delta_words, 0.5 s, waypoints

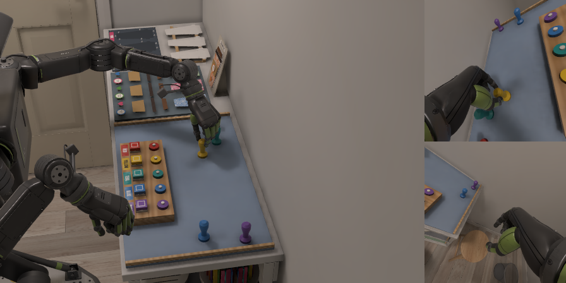R -210 1018 950, 0 100 0, 100 0 4, 27, tips 15 18 124, 15 76 126, 6 43 74, -10 40 66, -22 39 59. L -16 1176 1483, 0 100 -1, -63 1 77, 11, tips 15 -28 125, 15 -65 126, 6 -43 74, -10 -40 66, -21 -39 59. Base. Camera 2046, 1 62 78, 100 -1 0

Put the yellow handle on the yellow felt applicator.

R right 0 tipaway 0 close 1t500500500i501500500m500500499r500500500l500500500 L left 6 up 11 near 3 ccw 1 close 11t501485495i502514495m500500495r500500495l501499496 B500500500
